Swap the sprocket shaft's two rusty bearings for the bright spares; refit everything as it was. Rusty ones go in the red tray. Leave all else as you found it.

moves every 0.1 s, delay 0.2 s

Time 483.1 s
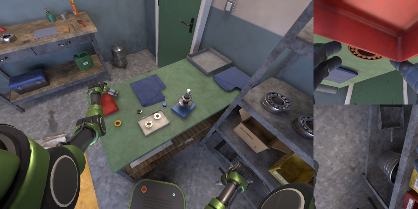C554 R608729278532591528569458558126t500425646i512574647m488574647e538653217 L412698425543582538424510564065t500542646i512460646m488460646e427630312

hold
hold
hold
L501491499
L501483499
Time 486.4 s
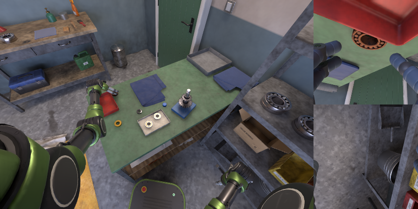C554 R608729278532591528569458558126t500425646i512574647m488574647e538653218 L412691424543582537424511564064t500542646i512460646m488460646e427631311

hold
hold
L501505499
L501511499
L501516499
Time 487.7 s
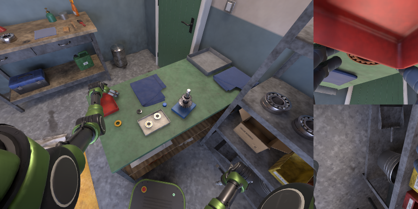C554 R608729278532591528569458558126t500425646i512574647m488574647e538653218 L412699425543582537424511564064t500542646i512460646m488460646e427629313

hold
L500491499
L500483499
L500477499
L500477499
L501484499
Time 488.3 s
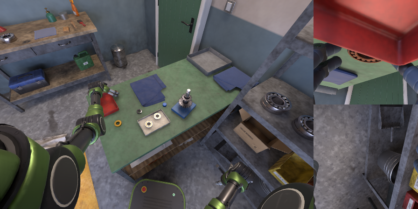C554 R608729278532591528569458558126t500425646i512574647m488574647e538653217 L412696425543582537424511564064t500542646i512460646m488460646e427630311

L501490499
hold
hold
L500499499501500500500
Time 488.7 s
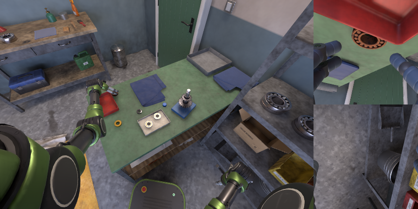C554 R608729278532591528569458558126t500425646i512574647m488574647e538653218 L412691424543582537424511564064t500542646i512460646m488460646e427631311

hold
hold
hold
L500505499
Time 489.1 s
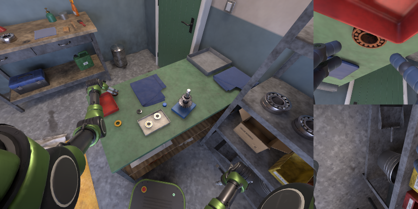C554 R608729278532591528569458558126t500425646i512574647m488574647e538653218 L412691425543582538424510564064t500542646i512460646m488460646e428631310

L500511498
L500515498
L500516499
L500514499
L500511499
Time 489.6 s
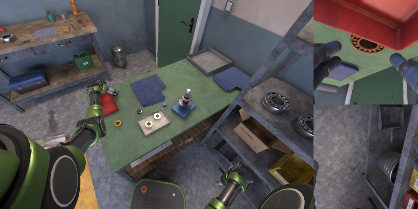C554 R608729278532591528569458558126t500425646i512574647m488574647e538653218 L412695424543582538424511564064t500542646i512460646m488460646e427631311

L501507498
hold
hold
hold
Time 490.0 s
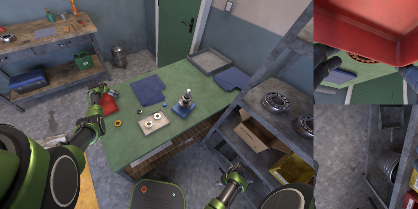C554 R608729278532591528569458558126t500425646i512574647m488574647e538653218 L412699424543582538424511564064t500542646i512460646m488460646e427630312

L500499499
hold
L500495499
L500487499
L500480499
L501477499
